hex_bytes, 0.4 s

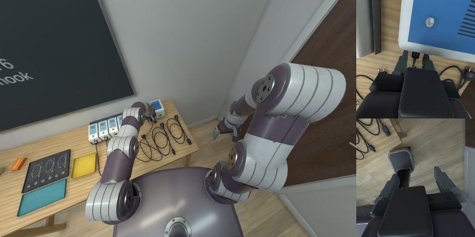R 245 591 310, 0 100 0, 99 0 13, 94. L -234 845 606, -11 96 24, 91 0 41, 40. Base. Camera 906, 0 81 59, 100 0 0

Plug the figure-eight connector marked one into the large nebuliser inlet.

8008008008008008000007A57FA5268008008005C7800800800
